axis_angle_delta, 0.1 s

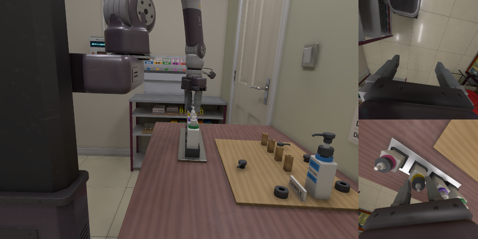R 317 -380 132, 0 0 -100, -76 -65 0, 40. L 442 246 273, 0 0 -100, 0 100 0, 94. Base. Camera -554 -312 310, 97 -2 -25, -1 -100 4

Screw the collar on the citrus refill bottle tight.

right position: 0.0 0.0 0.0; rotation: -0.02 -0.06 -1.00 0.1; gripper: 0.0
left position: 0.0 0.0 0.0
base: 0.0 0.0 0.0
